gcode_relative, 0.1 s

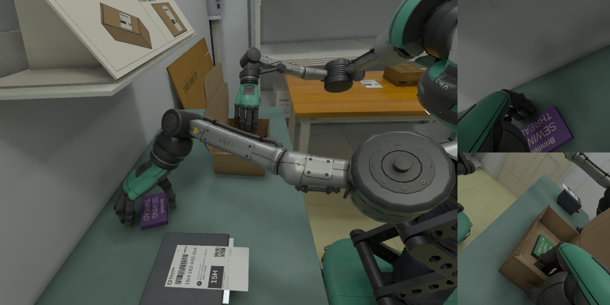R 506 -231 834, 3 3 -100, 4 100 3, 3, tips 16 40 122, 20 59 125, 4 59 124, -13 58 121, -28 58 110. L 731 120 815, 0 0 -100, -95 -33 0, 76, tips 15 -1 125, 21 -92 126, 4 -92 125, -13 -93 122, -27 -92 108. Base. Camera 496 498 1201, 11 -84 -54, -99 -9 -7

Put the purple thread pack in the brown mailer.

T1 G91 G1 X0.0 Y0.0 Z0.0 A0.0 B0.0 C0.0 S0.0
